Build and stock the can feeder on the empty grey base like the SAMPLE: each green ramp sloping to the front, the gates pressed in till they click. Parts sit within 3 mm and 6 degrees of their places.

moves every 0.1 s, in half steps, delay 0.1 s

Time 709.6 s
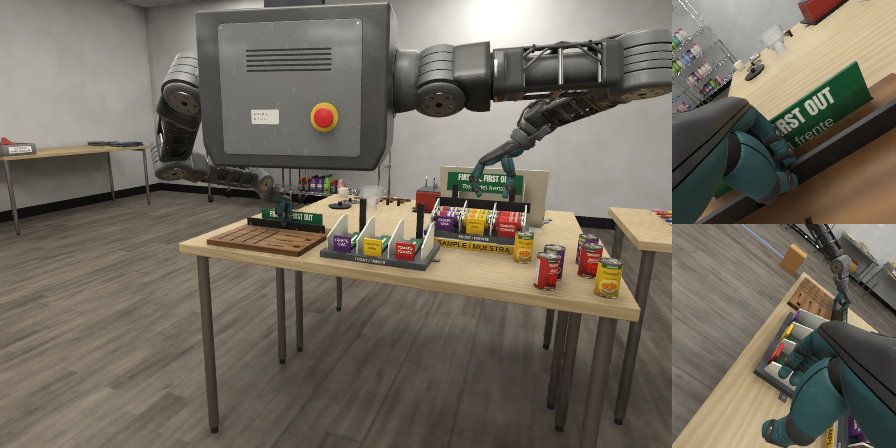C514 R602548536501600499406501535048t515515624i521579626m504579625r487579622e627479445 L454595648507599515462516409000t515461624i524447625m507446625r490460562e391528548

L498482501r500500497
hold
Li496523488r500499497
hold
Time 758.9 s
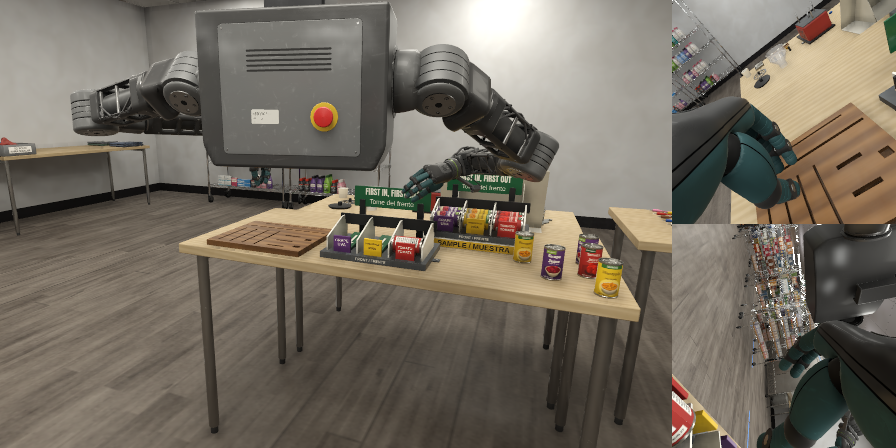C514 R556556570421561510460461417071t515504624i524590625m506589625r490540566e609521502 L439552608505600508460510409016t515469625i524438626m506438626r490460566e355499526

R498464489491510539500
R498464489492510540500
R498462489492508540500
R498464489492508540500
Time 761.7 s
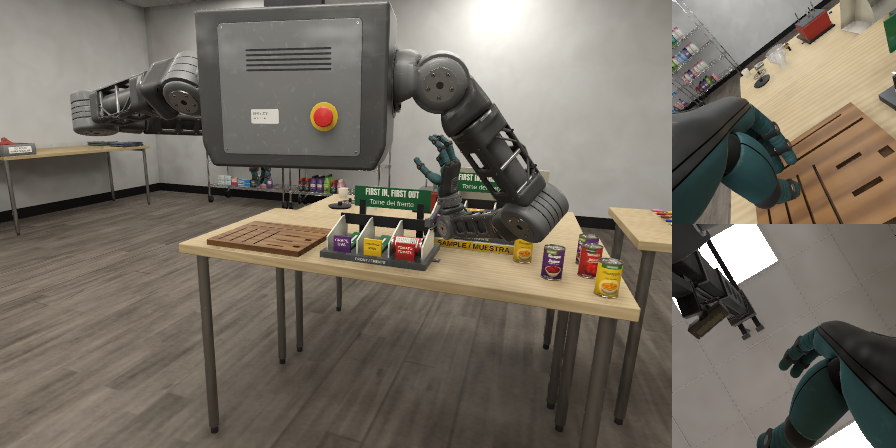C514 R563523557447431549541428444071t515504624i524590625m506589625r490540566e599548468 L439552608505600508460510409016t515469625i524438626m506438626r490460566e355499526

R533514484488514538500e484514467
R535518485488514538500
R540522485487514536500
R543528482487514536500
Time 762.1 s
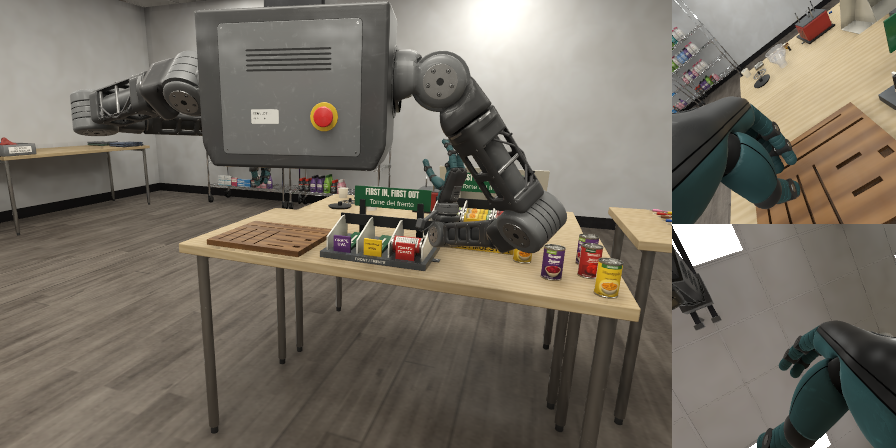C514 R570525554468425558552435445071t515504624i524590625m506589625r490540566e596550463 L439552608505600508460510409016t515469625i524438626m506438626r490460566e355499526

R548534482487514536500
R553540483487516536500
R556542484487516536500
R556544484487516536500
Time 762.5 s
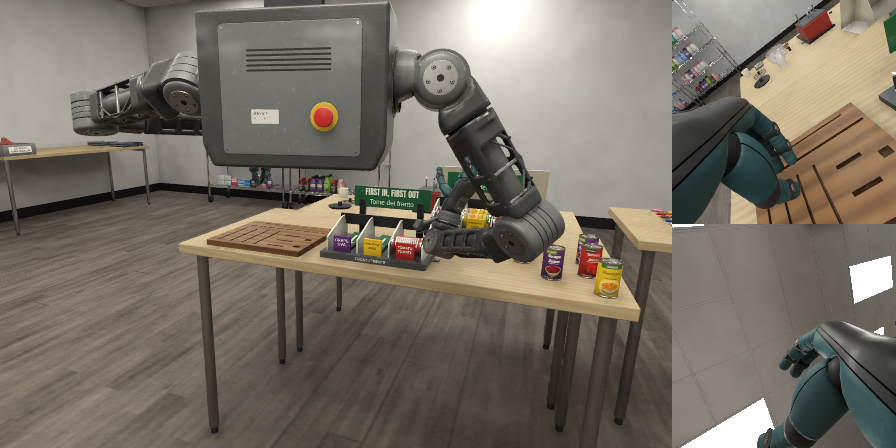C514 R580531551493426567562444445071t515504624i524590625m506589625r490540566e592552456 L439552608505600508460510409016t515469625i524438626m506438626r490460566e355499526

R556544484487514536500
R559544484485514536500
R559544484485516536500e489502474
R559544484486516537500
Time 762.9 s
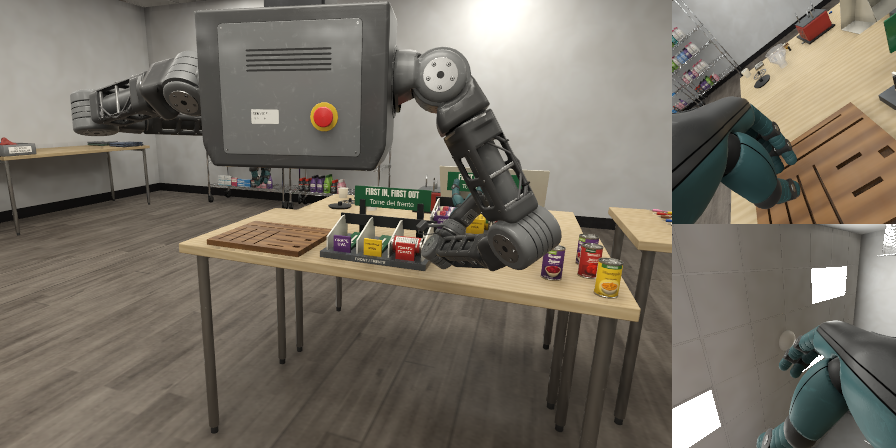C514 R593540548517434573569455443071t515504624i524590625m506589625r490540566e588554450 L439552608505600508460510409016t515469625i524438626m506438626r490460566e355499526

R559542484487516536500
R559542484487516536500
R559542484485516536500
R559542484485516536500
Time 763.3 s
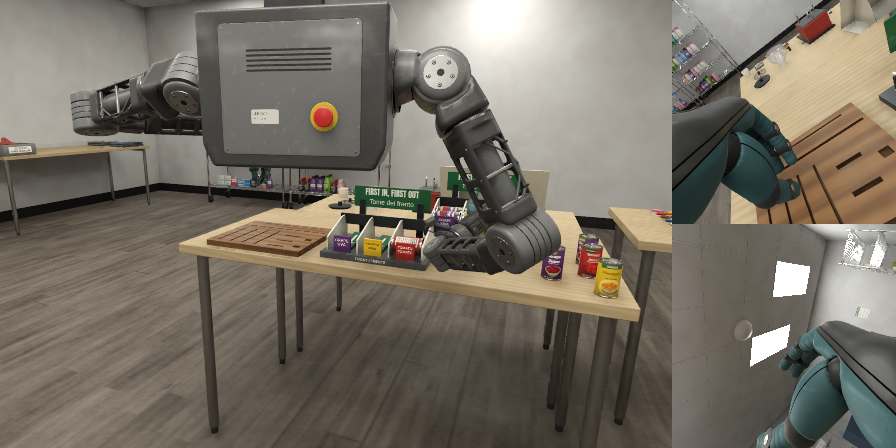C514 R606549546540448575572467439071t515504624i524590625m506589625r490540566e585555445 L439552608505600508460510409016t515469625i524438626m506438626r490460566e355499526

R559542484485514536500e494498483
R559542484487516536500e496498486
R560542486487516536500
R560540486487516536500
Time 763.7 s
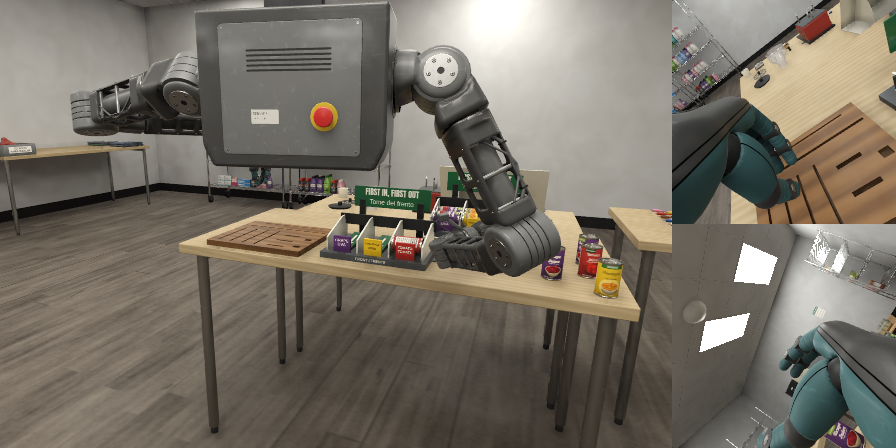C514 R618558542558468575572478434071t515504624i524590625m506589625r490540566e584554442 L439552608505600508460510409016t515469625i524438626m506438626r490460566e355499526

R560540486486514537500
R561540485485514536500
R561540485485516536500
R559538489486516535500e500502504
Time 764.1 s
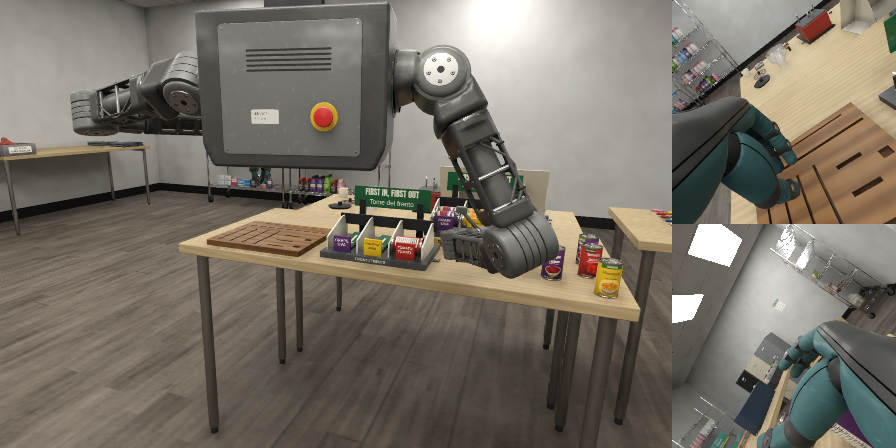C514 R631567540571491570569490428071t515504624i524590625m506589625r490540566e582555440 L439552608505600508460510409016t515469625i524438626m506438626r490460566e355499526

R555536489488514534500e504500507
R550532490489512528500
R543528490490510525500
R525518494493506516500
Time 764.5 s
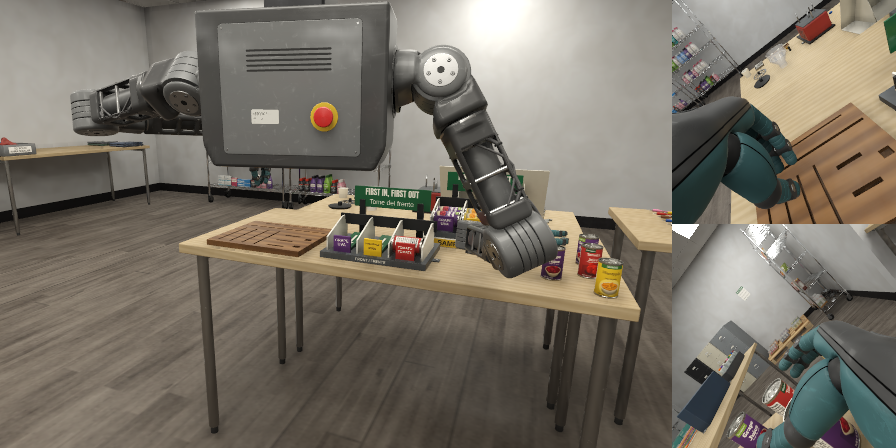C514 R643575537577513562563498423071t515504624i524590625m506589625r490540566e582555441 L439552608505600508460510409016t515469625i524438626m506438626r490460566e355499526

R509506499
hold
hold
R500522500
R503544501
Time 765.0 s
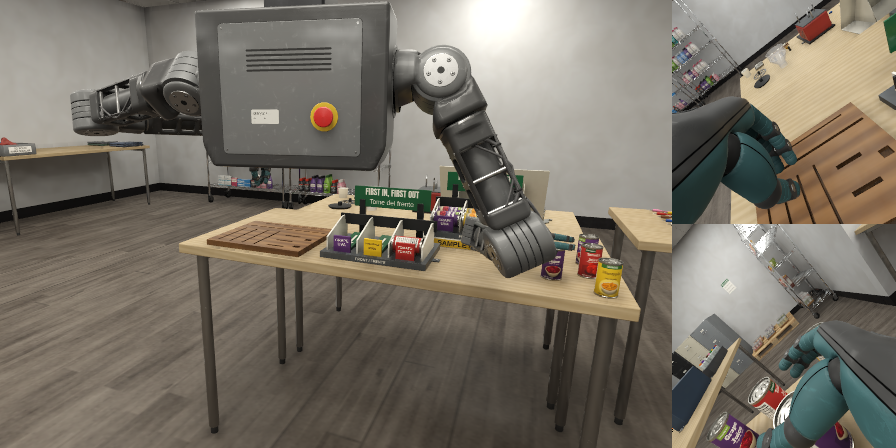C514 R646578536577520560561500421071t515504624i524590625m506589625r490540566e582555442 L439552608505600508460510409016t515469625i524438626m506438626r490460566e355499526

R503558501
R503556501e496508517
R502554499499500498500e496506517
R502548499e496506517
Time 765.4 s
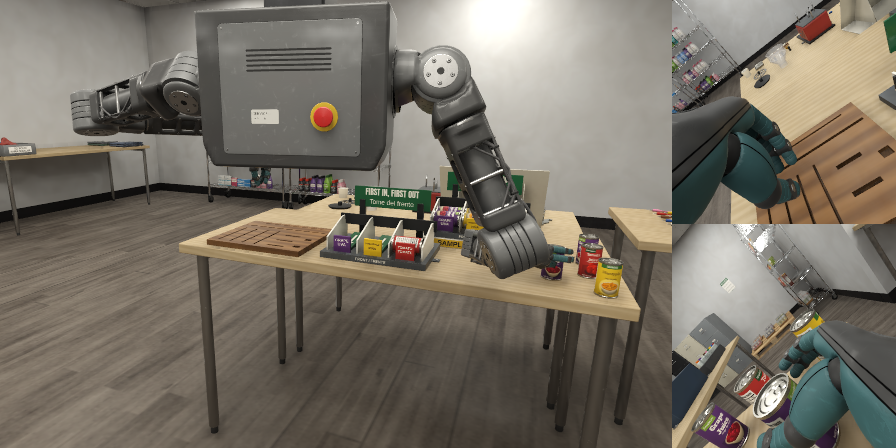C514 R647588536578520560561500421071t515504624i524590625m506589625r490540566e580557444 L439552608505600508460510409016t515469625i524438626m506438626r490460566e355499526

R500530500
R498514501
hold
Rt500505500i500496500m500495500
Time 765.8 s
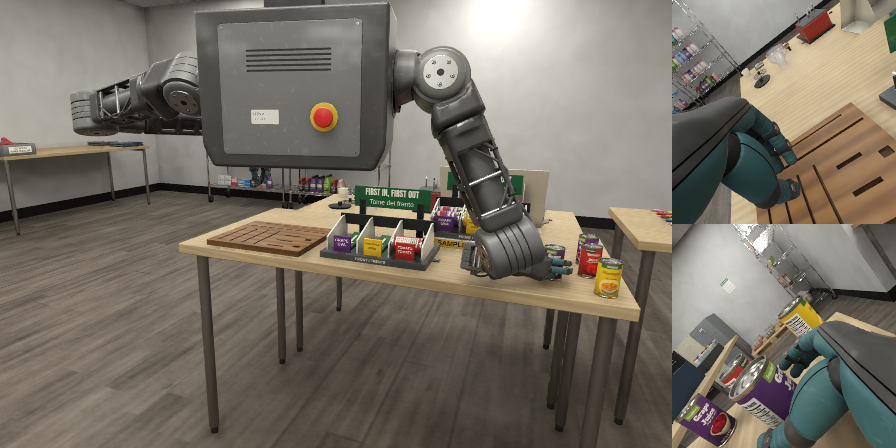C514 R647594536578520560561499421071t515504624i524590625m506589625r490540566e580558446 L439552608505600508460510409016t515469625i524438626m506438626r490460566e355499526

hold
Rt500505500i500496500m500495500
Rt500505500i500495500m500495500
R502500499i500495500m500495500
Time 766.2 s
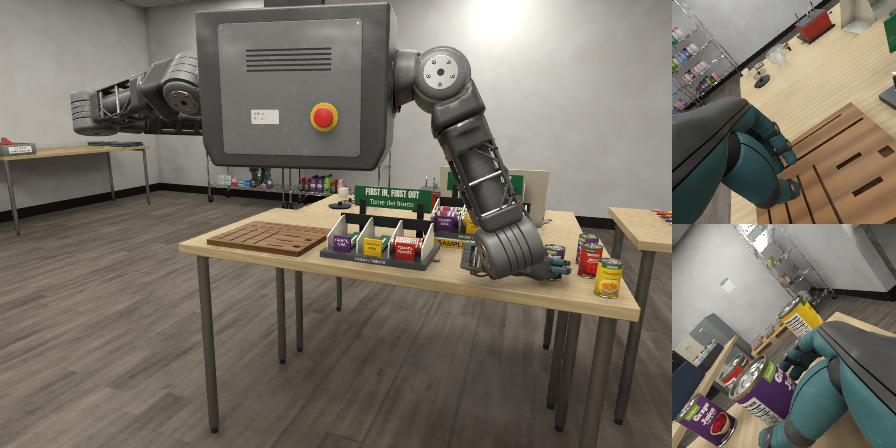C514 R647594536578520560561499421062t515508624i523586625m506585625r490540566e580558446 L439552608505600508460510409016t515469625i524438626m506438626r490460566e355499526

Rt500504500i500495500m500495500
Rt500504500i500495500m500495500
Rt500504500i500495500m500495500
Rt500499500i500495500m500500501
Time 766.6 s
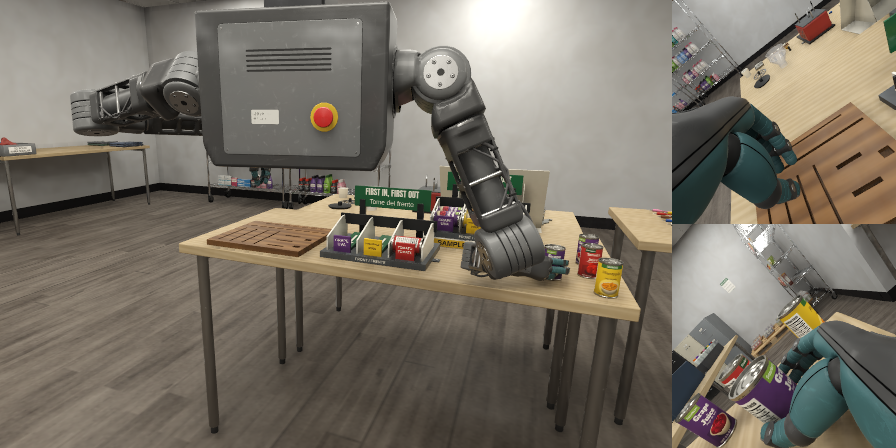C514 R647594536578520560561499421050t515513624i524578626m506578625r490540566e580557446 L439552608505600508460510409016t515469625i524438626m506438626r490460566e355499526

Rt501508499m500497499
Rt502528495i499489498m500488497r500501498
Rt504544486i498480495m499480493r500500497
R500496500t504547483i498477494m499478492r500500497
R500484500t505547482i498474493m499475491r500500497
R500470500t505547482r500500497
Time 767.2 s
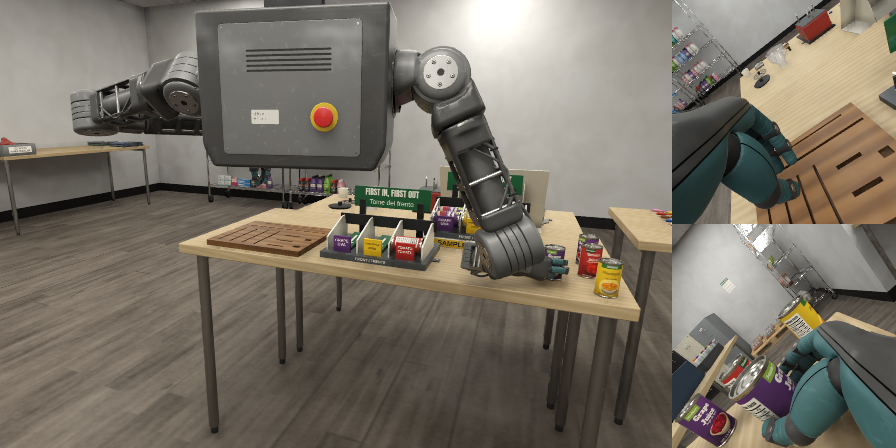C514 R647594536578520560561499421046t515516624i523577625m506577625r490540563e580557446 L439552608505600508460510409016t515469625i524438626m506438626r490460566e355499526

R500462500r500500497
R500464500r500500497
R500476500
Rr500501498
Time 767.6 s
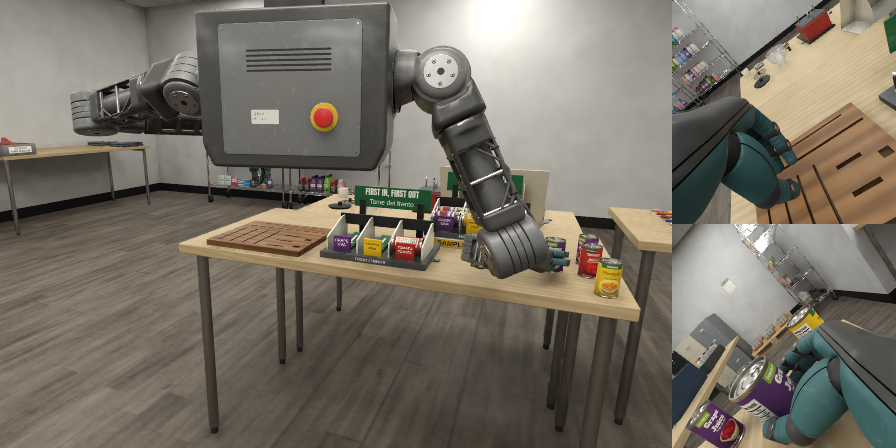C514 R647588536578520560561499421046t514516624i524577625m506577625r490540559e580557444 L439552608505600508460510409016t515469625i524438626m506438626r490460566e355499526

hold
hold
R490466504502498496500t506547482r500501499
R478434509505496490500e510492486
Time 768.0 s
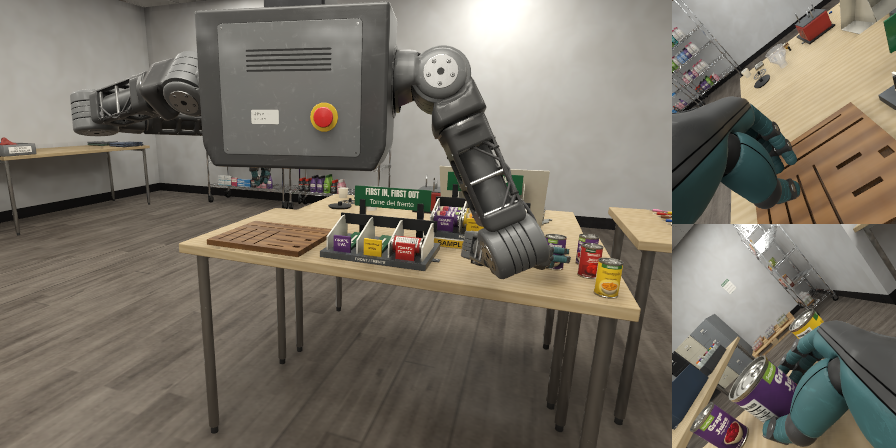C514 R647587536578520560561499421046t514516624i524577625m506577625r490541557e581557444 L439552608505600508460510409016t515469625i524438626m506438626r490460566e355499526

R455422519509492480500e510492489
R436432526512486471500r499501499
R424440533515484467500
R421444533517484466500
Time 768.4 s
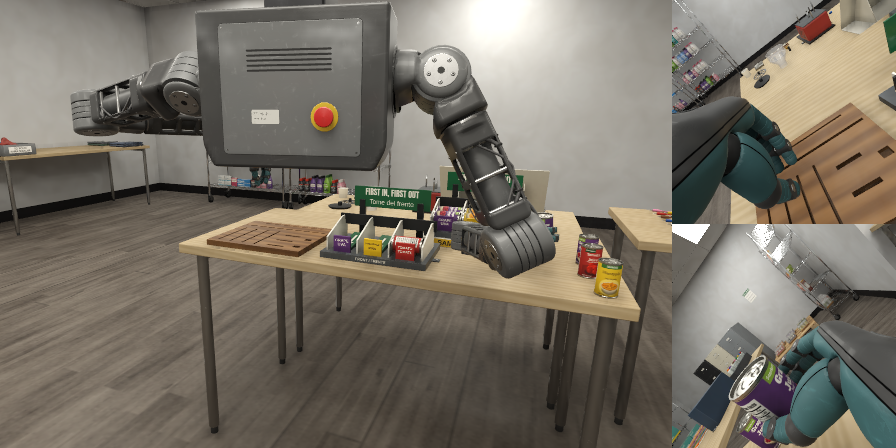C514 R636572540575504566566495425046t514516624i524577625m506577625r490543556e582555442 L439552608505600508460510409016t515469625i524438626m506438626r490460566e355499526

R424446533517484466500
R426444532515484464500e504502518
R427446534515484464500e509502522
R427444534515484464500
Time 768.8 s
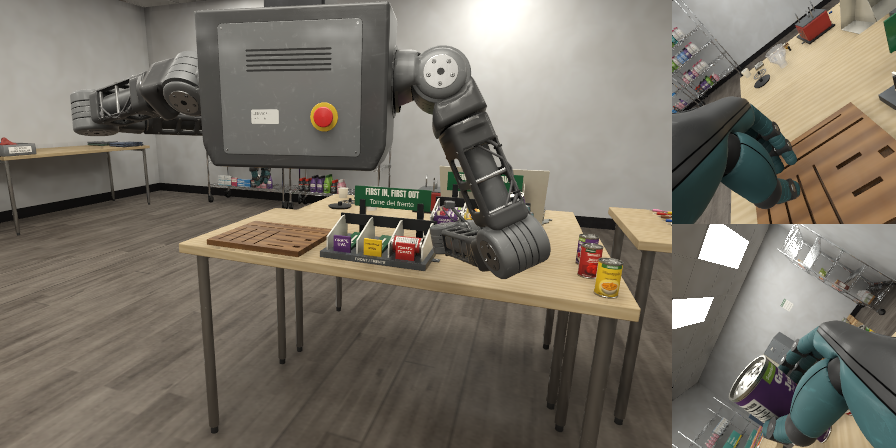C514 R619558548564477573572485432046t514516624i524577625m506577625r489543556e581557446 L439552608505600508460510409016t515469625i524438626m506438626r490460566e355499526

R427446534515482464500
R425444535517482466500
R427444534517484466500
R427444534517484466500
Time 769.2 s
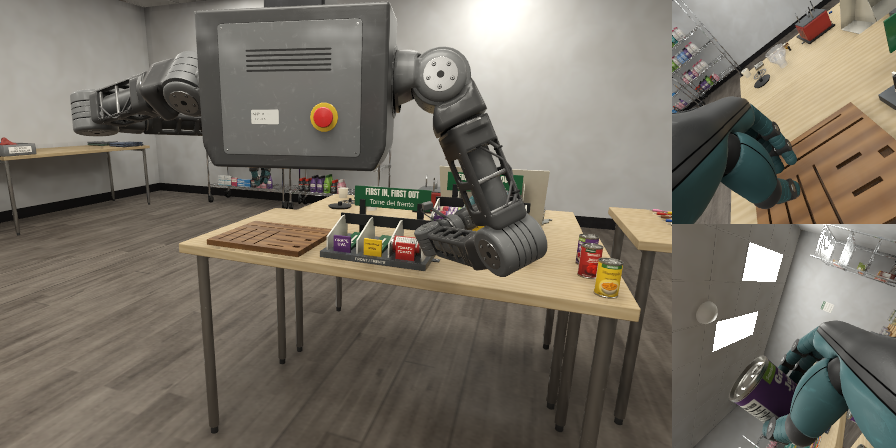C514 R605548554550458576575476438046t514516624i524577625m506577625r489543556e582557450 L439552608505600508460510409016t515469625i524438626m506438626r490460566e355499526

R427444534515484464500e513498539
R428442536515482464500e515496543
R428442536515484464500t507547481i497474493m499476492e513496544
R428442536517484466500e510498546
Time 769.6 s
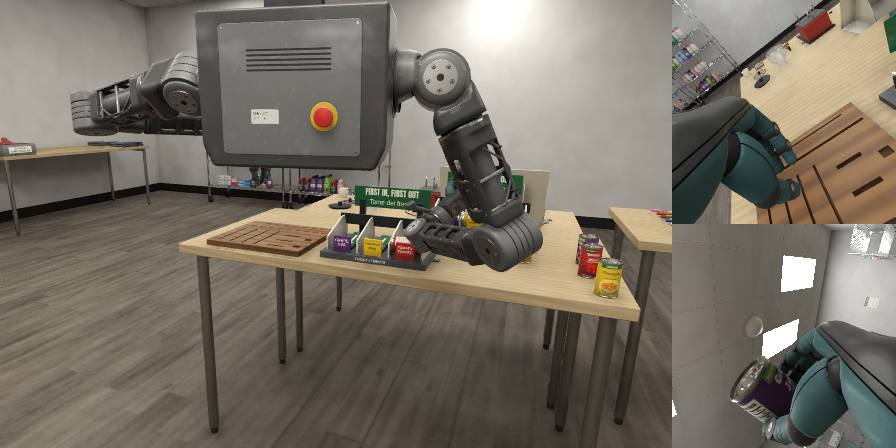C514 R589536560529441575574464443046t514516624i524577625m506576625r489543556e583558457 L439552608505600508460510409016t515469625i524438626m506438626r490460566e355499526

R425442535515484467500e511496547
R428442536514482465500
R428440536515482464500
R430442535515484464500
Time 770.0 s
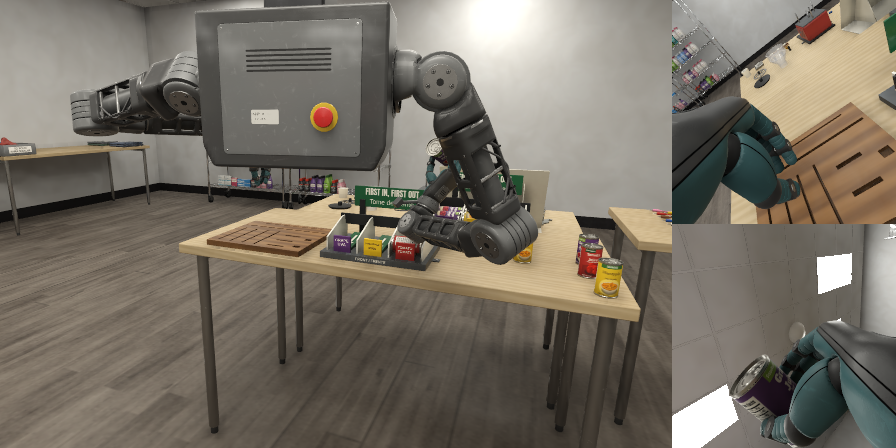C514 R574525567505429570570453447046t517516624i523577625m505576625r489543556e585557467 L439552608505600508460510409016t515469625i524438626m506438626r490460566e355499526

R430442535517484466500
R431446536514484465500
R436450533514484465500t503547482m501477492
R441458530513484464500
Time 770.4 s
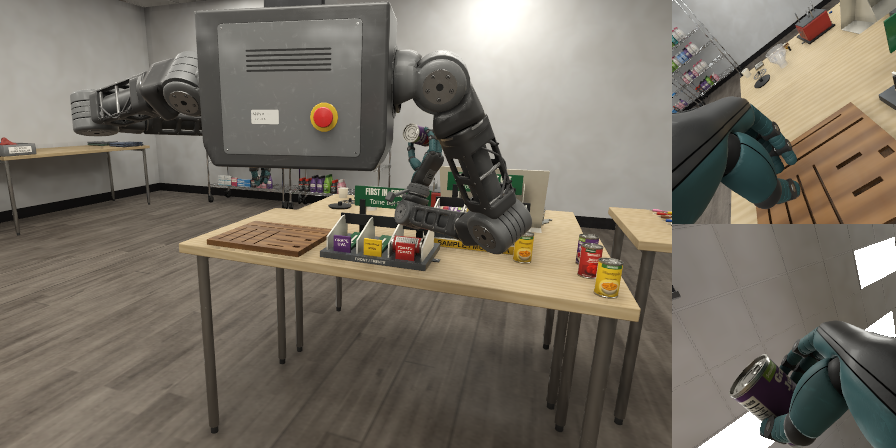C514 R559514574481424562564442449046t517516624i523577625m505576625r489543556e586555478 L439552608505600508460510409016t515469625i524438626m506438626r490460566e355499526

R449466527513486464500
R453472527513486464500
R458478524513486464500
R462482522512486462500
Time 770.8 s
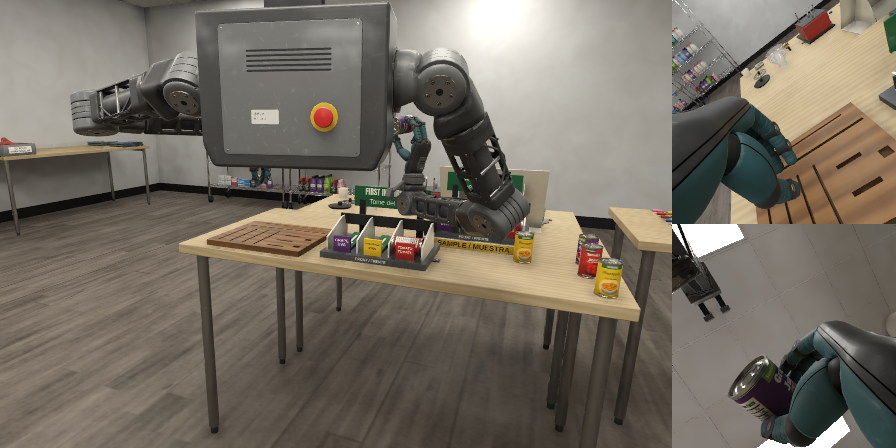C514 R547507579456426551553433449046t516516624i523577625m507576625r489543556e589550488 L439552608505600508460510409016t515469625i524438626m506438626r490460566e355499526

R467488518510488463500
R469492519510488463500
R471498518510488463500e520462539
R473498517512488462500
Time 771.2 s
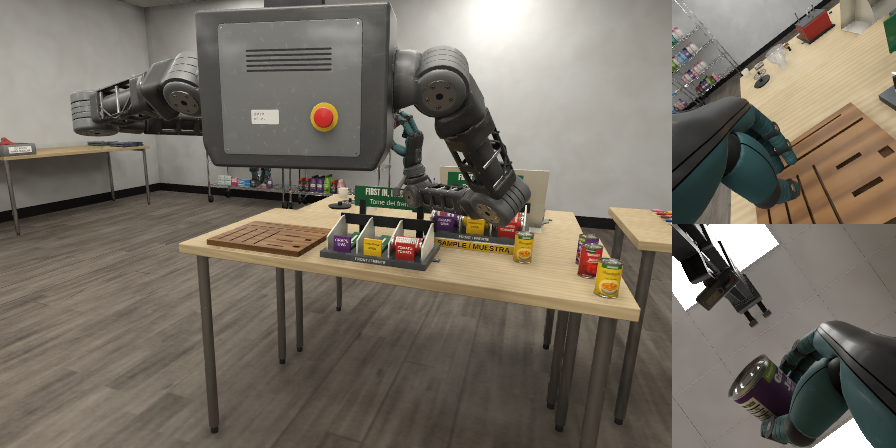C514 R539506583432439540537424447046t516516624i523577625m507576625r489543556e593542498 L439552608505600508460510409016t515469625i524438626m506438626r490460566e355499526

R476500515512488462500
R478502514508490464500
R485502510505494478500
Rt502547481
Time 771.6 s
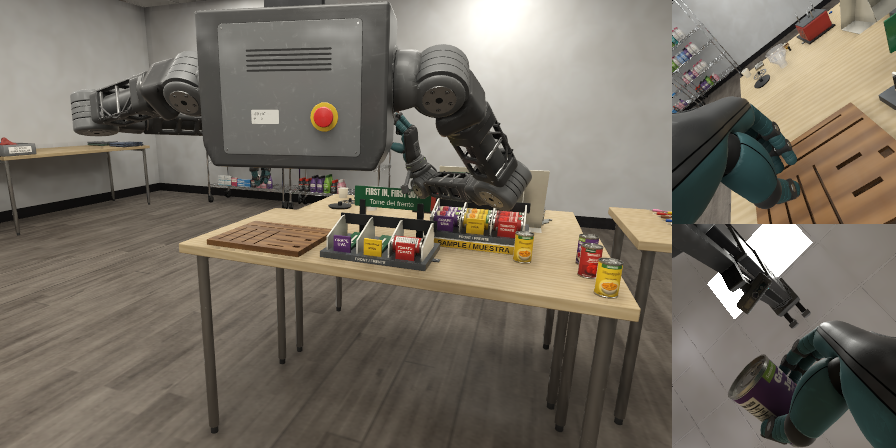C514 R534507585417454532523420444046t516516624i523577625m507576625r489543556e596536504 L439552608505600508460510409016t515469625i524438626m506438626r490460566e355499526

hold
R499498498500500500500
hold
R497500502502498492500
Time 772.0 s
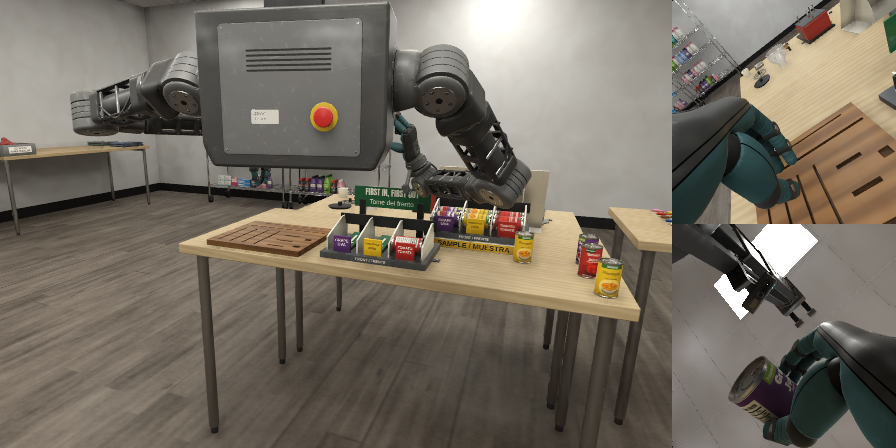C514 R534507585417454532523420444046t514515624i523576625m507576625r489543556e596536504 L439552608505600508460510409016t515469625i524438626m506438626r490460566e355499526

R488506507505494478500
R483508511509490466500
R482510513512490462500t506548481i498476493
R482512513511490460500
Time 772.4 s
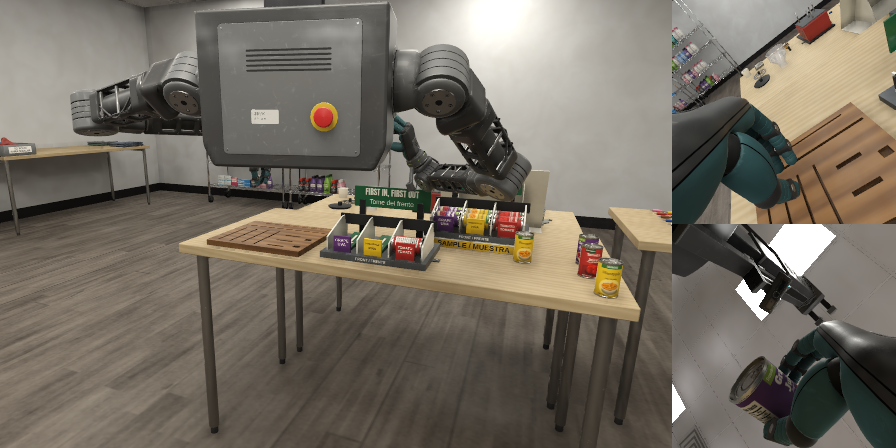C514 R531509586409467526513420442046t513515624i523576625m507576625r489543556e597532507 L439552608505600508460510409016t515469625i524438626m506438626r490460566e355499526

R483514511509490461500
R482514509509490461500
R485516510509490461500
R485516510509492461500
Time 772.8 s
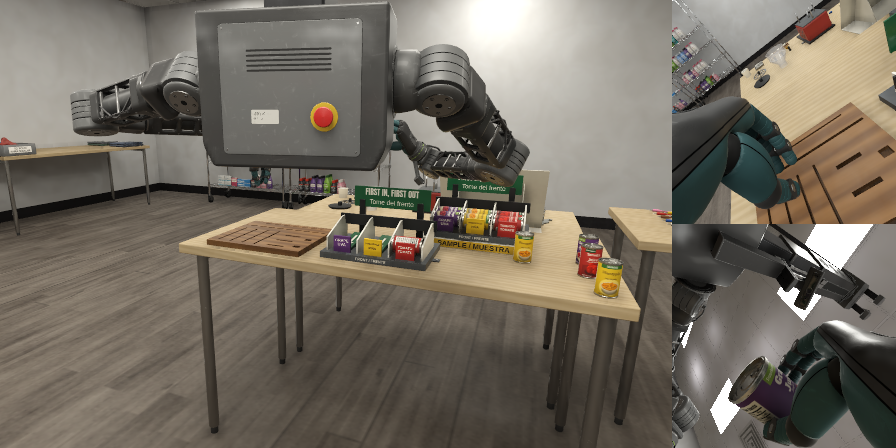C514 R527513588402491518496423437046t513515624i524576625m507576625r489543556e598525513 L439552608505600508460510409016t515469625i524438626m506438626r490460566e355499526

R486518508509492461500
R485520507512492462500t507548481
R486520508512490462500
R485522507509490461500
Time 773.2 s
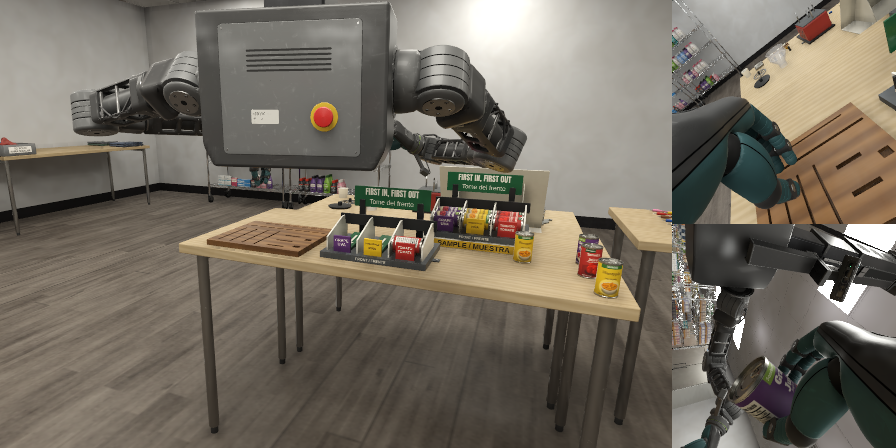C514 R525518589402516513480431431046t514515624i524576625m507576625r489543556e598518518 L439552608505600508460510409016t515469625i524438626m506438626r490460566e355499526

R488522507509492461500
R487522506509492461500
R487522506511492460500
R485524507511492460500
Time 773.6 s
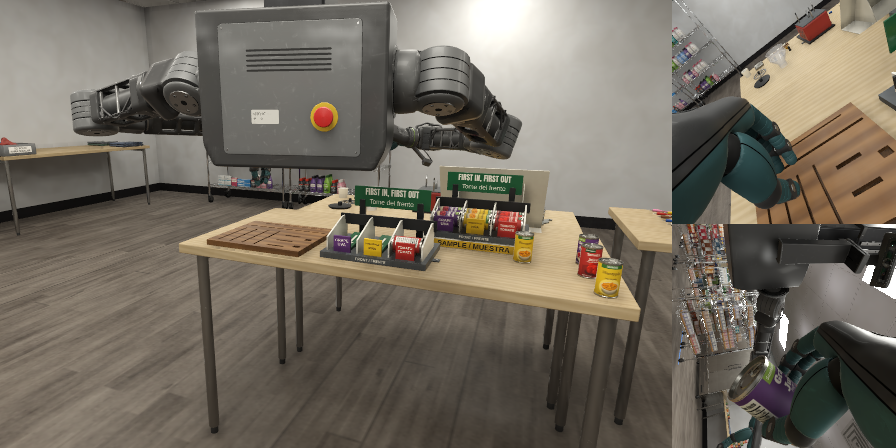C514 R522524590409540508467442425046t515515624i524576625m507576625r489543556e596511523 L439552608505600508460510409016t515469625i524438626m506438626r490460566e355499526

R487524506509492461500
R487524506509492461500
R485524507509492461500
R485526507511492460500
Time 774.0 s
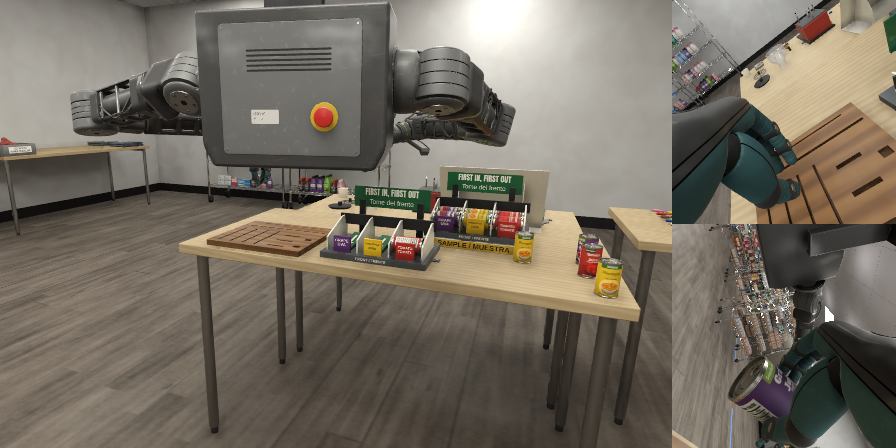C514 R520530591423563507458458420046t515515624i524576625m507576625r489543556e594504527 L439552608505600508460510409016t515469625i524438626m506438626r490460566e355499526

R484528505509492461500
R483530503509490461500
R484532505509492461500
R484534505511492460500
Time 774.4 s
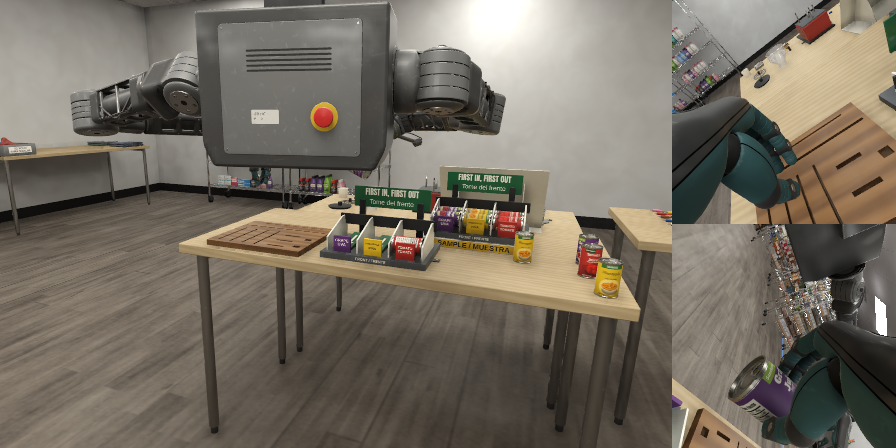C514 R518537593441581507455475415046t515515624i524576625m507576625r489543556e590498532 L439552608505600508460510409016t515469625i524438626m506438626r490460566e355499526

R484536505511492460500e471466521
R483540503509490461500
R484546505510492463500
R483560503510492463500t507548481i497475493
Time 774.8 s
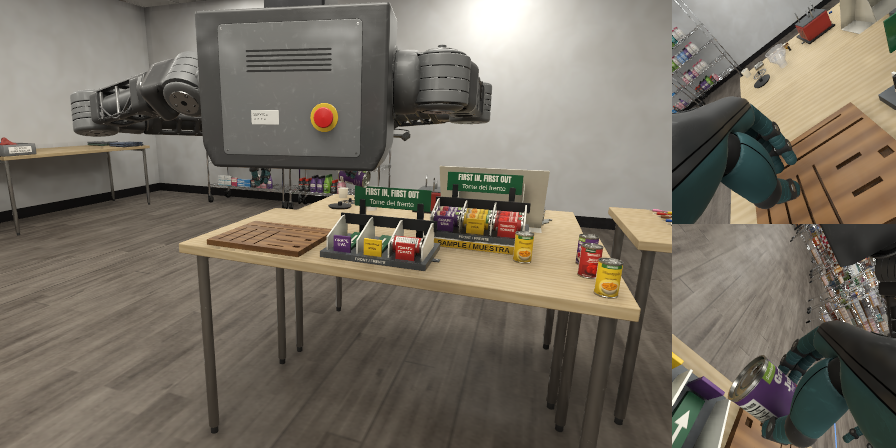C514 R515546594467594511456495410046t515515624i524576625m507576625r489543556e581492537 L439552608505600508460510409016t515469625i524438626m506438626r490460566e355500526

R485578502509492466500
R488592503507494474500
R495600503503498486500
R500592500
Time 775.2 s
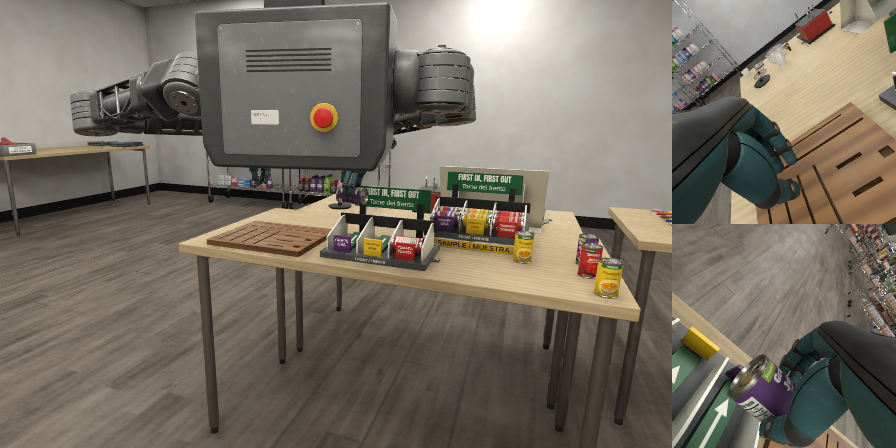C514 R513561595484598515460507409046t518515624i524576625m507575625r489543556e575493540 L439552608505600508460510409016t515469625i524438626m506438626r490460566e355500526

R502570499
R500542500
Rt503548481m498478493
R501504502
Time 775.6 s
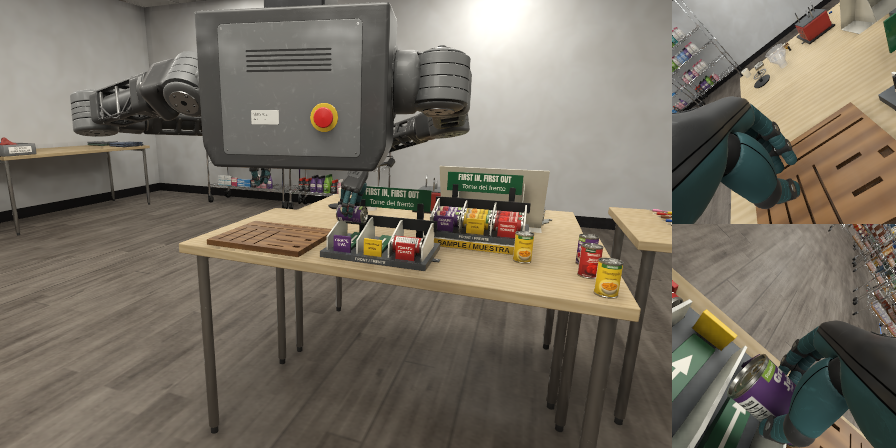C514 R513574594484598514460507409046t518515624i524576625m507575625r489543556e571500540 L439552608505600508460510409016t515469625i524438626m506438626r490460566e355500526

hold
hold
R496500498500492504500
R494500494501484506500
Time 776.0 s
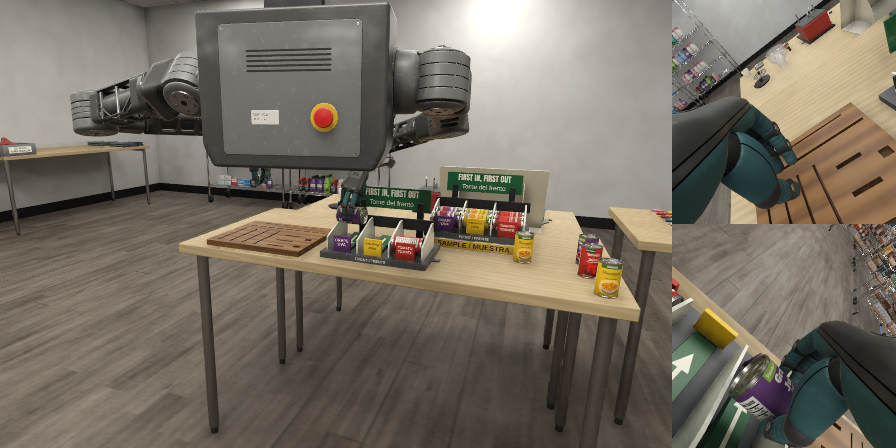C514 R513574594483598514461507408046t517515624i523576625m506575625r489543556e571501540 L439552608505600508460510409016t515469625i524438626m506438626r490460566e355500526

R494500494501486506500t502548481
hold
hold
hold
